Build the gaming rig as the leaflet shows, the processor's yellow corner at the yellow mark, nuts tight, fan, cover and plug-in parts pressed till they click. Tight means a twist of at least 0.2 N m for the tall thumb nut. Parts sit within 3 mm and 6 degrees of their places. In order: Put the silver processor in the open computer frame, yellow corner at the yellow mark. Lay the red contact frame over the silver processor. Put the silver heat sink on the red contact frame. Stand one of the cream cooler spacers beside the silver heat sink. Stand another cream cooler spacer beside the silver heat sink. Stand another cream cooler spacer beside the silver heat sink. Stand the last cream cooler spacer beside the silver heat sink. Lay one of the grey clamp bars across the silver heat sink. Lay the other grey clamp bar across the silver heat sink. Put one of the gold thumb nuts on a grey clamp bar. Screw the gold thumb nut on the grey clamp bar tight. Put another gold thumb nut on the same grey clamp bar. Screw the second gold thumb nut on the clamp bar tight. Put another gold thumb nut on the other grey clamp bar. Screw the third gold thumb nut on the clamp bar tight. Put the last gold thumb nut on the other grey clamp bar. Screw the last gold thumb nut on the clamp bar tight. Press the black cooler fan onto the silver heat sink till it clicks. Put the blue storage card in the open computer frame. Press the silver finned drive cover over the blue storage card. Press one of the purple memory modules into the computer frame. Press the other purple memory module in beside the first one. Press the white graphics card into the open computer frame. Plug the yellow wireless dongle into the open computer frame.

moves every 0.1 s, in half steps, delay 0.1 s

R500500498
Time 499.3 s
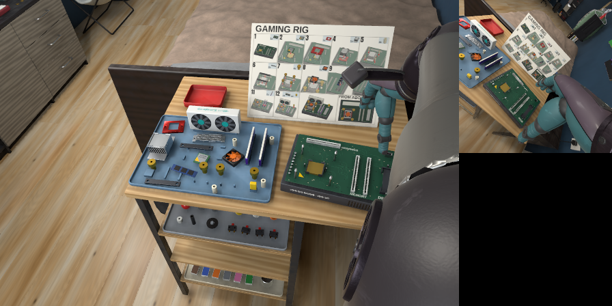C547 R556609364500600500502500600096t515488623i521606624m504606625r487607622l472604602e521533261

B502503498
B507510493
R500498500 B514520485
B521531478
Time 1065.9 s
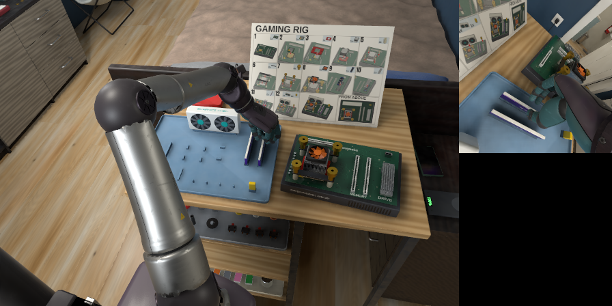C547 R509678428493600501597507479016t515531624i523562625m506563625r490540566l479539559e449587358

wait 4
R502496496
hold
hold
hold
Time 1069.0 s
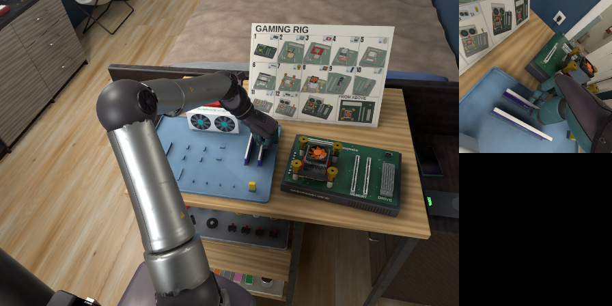C547 R509684428493600501597507479003t515537624i524556625m507555625r490540565l479539559e449589360

R501488497r500500497
R501482497m500491496r500500497l501501498
R501480497r500500497l500500498
hold
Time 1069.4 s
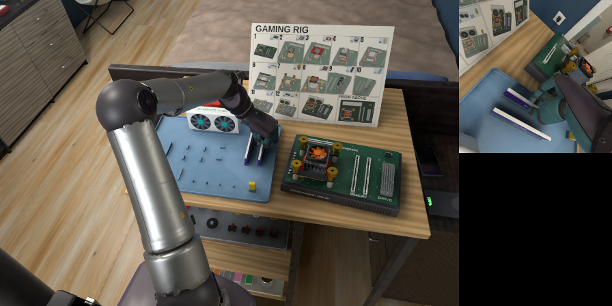C547 R509682428493600501597507479002t515538624i523556625m506555625r490540561l479540556e449588360

R502492499r500501497l500500498
R502496499
hold
Rr499501498l500501498
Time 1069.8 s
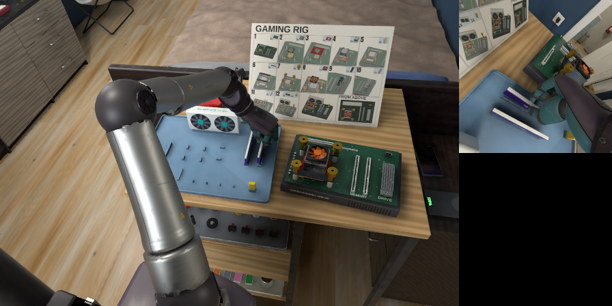C547 R509681428493600501597507479002t515538624i523556625m507555625r490541558l479540553e449588359

hold
R502488496
R502468496r500502499l500501499
R509440492
R520410488
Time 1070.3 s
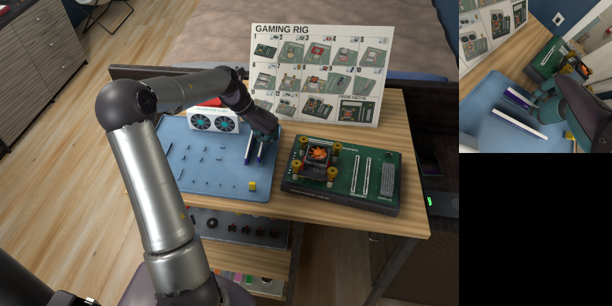C547 R509679428493600501597507479002t515538624i523556625m507555625r490542556l478541551e449587359

R538392477500502500500
R556384466497502499500
R573394455497504499500
R588406449496504498500
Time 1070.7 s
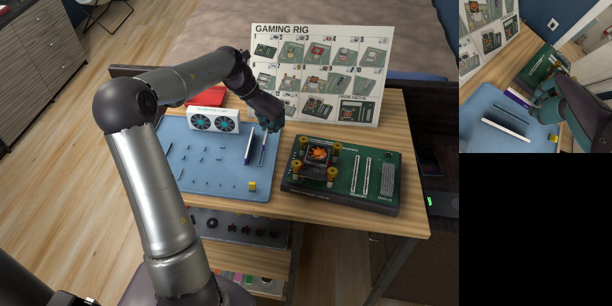C547 R514663425493600501597507478002t515538624i523556625m507555625r490543556l478542551e452582352

R600424441496506498500
R608440434496506498500
R614458430496506498500
R620472427497506499500
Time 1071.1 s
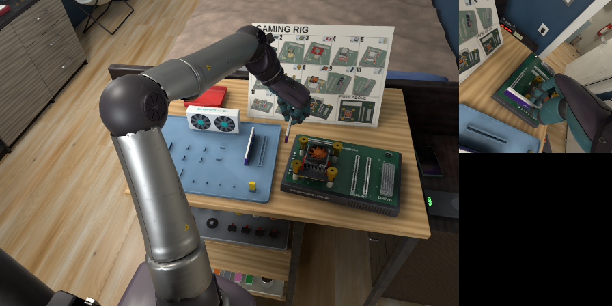C547 R530649416494600499597505475002t515538624i523556625m507555625r490543556l478542551e458578347

R620490427497506499500
R620506427498506497500
R614528430498506497500
R609550433498506497500
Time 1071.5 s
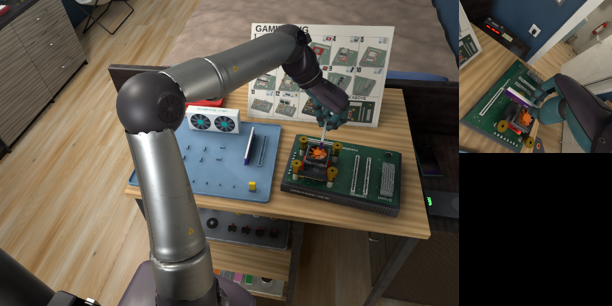C547 R550646404495600498596504472002t515538624i523556625m507555625r490543556l478542551e465577347

R592574444496506498500
R570594457
R543600471t501514495m499490495
R521588485
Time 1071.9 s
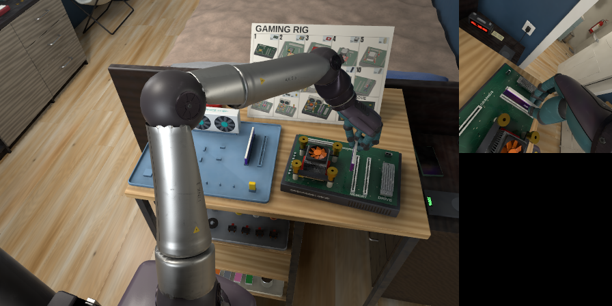C547 R566657395496600496595503469002t515538624i523556625m507555625r490543556l478542551e472581352

R507562493
R501532497
R499512498
hold
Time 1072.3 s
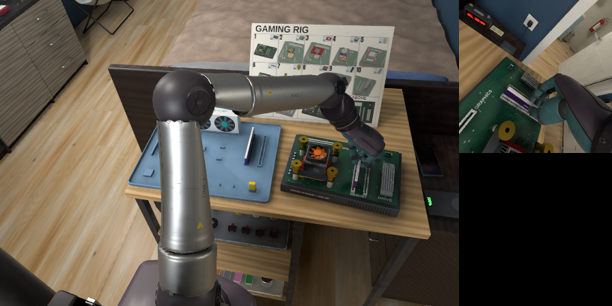C547 R569670393496600496595502468002t515538624i523556625m507555625r490543556l478542551e474584357

hold
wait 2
R500502500
R498506501499498498500
R498508501
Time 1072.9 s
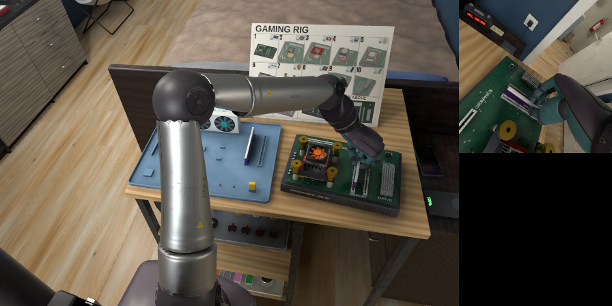C547 R569670393496600496595502468002t515538624i523556625m507555625r490543556l478542551e474584357

R499508498
R501506497
R501506497
hold
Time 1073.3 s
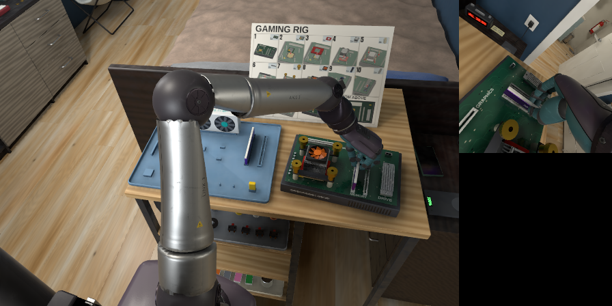C547 R569671393497600495595501469002t515538624i523556625m507555625r490543556l478542551e474584358

Ri499494498
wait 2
R497504495t502525489i498489495m498485491r500500501l501500501
R496506493t505538478i497482491m497479486
R496508493t506542475i496480490m498477485
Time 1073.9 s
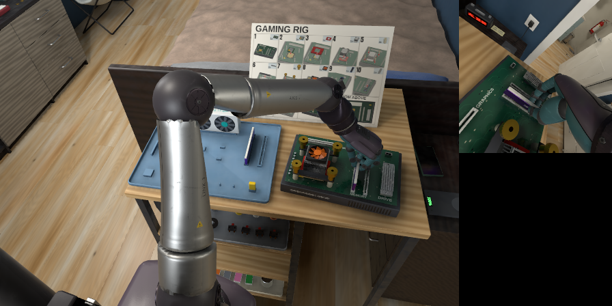C547 R569672393497600495595501469001t515539624i523555625m505554625r490543556l478542551e474585358

R499510494i494482491
R498516497498500501500t505542474i492484492r500500499l500500499
R500522496i493483492
R499526498
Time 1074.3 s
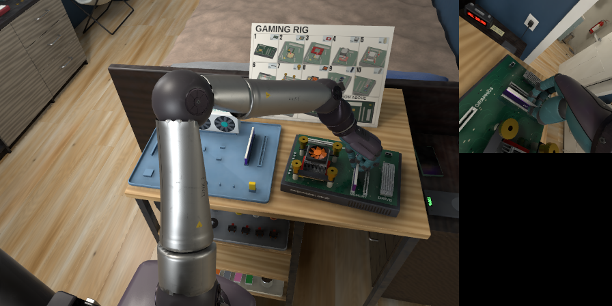C547 R568672393498600495595501469000t516539624i528554624m506554624r490543556l478542551e474585358

R500528500
R500526500i492482491m498478486
Rt506542474m498479488
hold
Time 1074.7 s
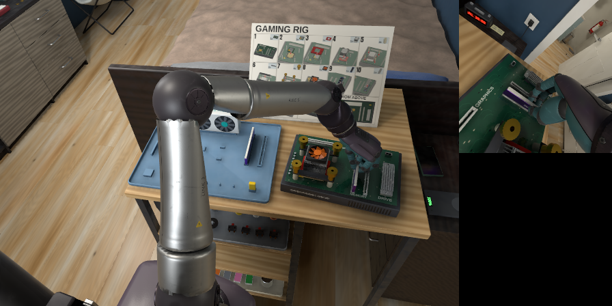C547 R569674393498600495595501469000t516539624i527554624m506554624r490543556l478542551e474585359

hold
R498514501t505537479i492486493m498483490
R499506503t504533483i493488495m498485492
R498498501t503529486i495489495m498487493
R500492500t503526488i498489496m498488494
R500492500t503524490i498490496
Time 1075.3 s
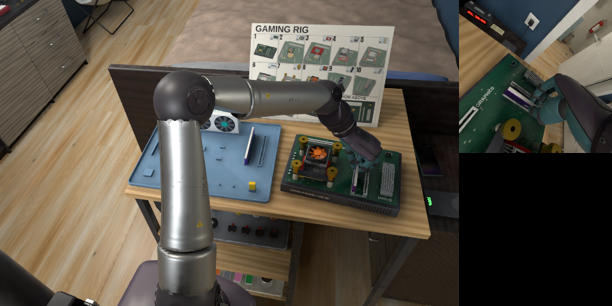C547 R569673393497600495595501469001t515539624i524555624m506554625r490543556l478542551e474585359

R499492498t504523490m503488494
Rt503522491i498491496m502489494
Rm501489495
Rt502521492
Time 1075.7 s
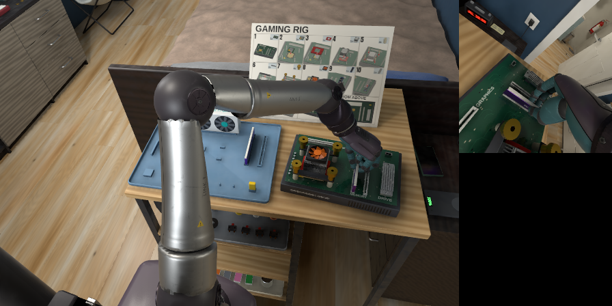C547 R568673393497600494595501469002t515538624i524555625m506555625r490543556l478542551e474585359

Rt502520492i498491497
Rt501510496i499496498m500494497
R500492500t500500499i501500500m500500499
R500486500t500498500i500502500m500502500
R499478498t500497500i500504500m499504500
R500476496
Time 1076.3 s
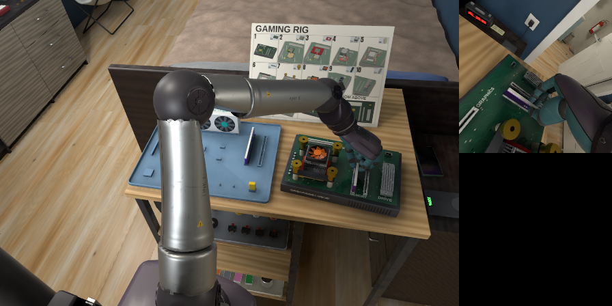C547 R569672393497600495595501469005t515537624i524557625m506556625r490543556l478542551e474585358

R501476497t500497500i500501500r500500501l500500501
R501480497m500501500r500498504l500499504
Ri500500501r500499503l500499503
Rm501501500r500498506l501498505
